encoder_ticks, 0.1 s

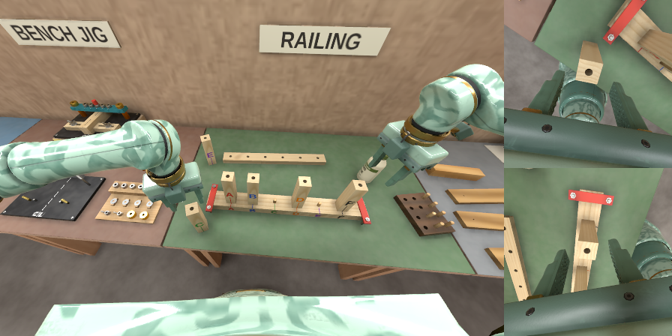R joints 92 73 -87 119 -126 110 85, 391 -348 1055, 0 0 -100, -97 -25 0, 53. L joints 75 46 -80 130 116 -117 139, 343 163 1002, -1 0 -100, 30 -95 0, 60. Torso joints 387. Base. Head -1 52. Camera 125 -2 1417, 62 -1 -78, -2 -100 0
3091,2882,1058,3397,612,3301,3017,53,2905,2567,1133,3523,3372,717,3631,60,387,0,0,2048,2033,2634

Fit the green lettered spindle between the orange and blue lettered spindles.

3091,2881,1058,3396,612,3301,3017,53,2890,2565,1130,3516,3351,725,3627,57,387,0,0,2048,2033,2634
